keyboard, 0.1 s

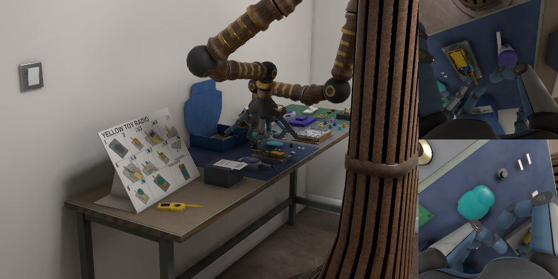R 271 771 2506, 21 96 -16, -38 -7 -92, 82, tips 0 35 122, 35 0 132, -1 136 163, -34 0 132. L 207 665 2278, -7 99 10, -8 10 -99, 15, tips 0 17 163, 146 0 157, 0 -17 163, -140 0 163. Base. Camera 783, 0 28 96, 100 1 0

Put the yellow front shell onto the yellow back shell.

L> a2 r5 s10 i1 q4 x1 ring 1 0 1
